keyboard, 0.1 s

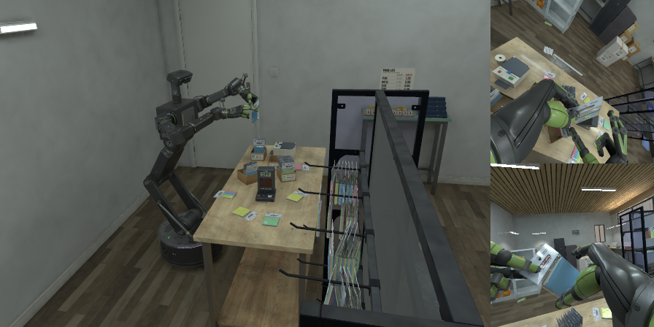R 11 659 2250, 88 41 25, 47 -62 -63, 96, tips 15 -10 124, 23 105 125, 7 104 126, -10 40 62, -22 39 58. L 27 636 2327, 7 43 -90, -87 -41 -26, 0, tips 15 -39 124, 24 -50 126, 7 -51 124, -10 -43 56, -22 -42 51. Base. Camera 1091, -2 40 91, 100 4 0

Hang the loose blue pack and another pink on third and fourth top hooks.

R> a14 r7 s4
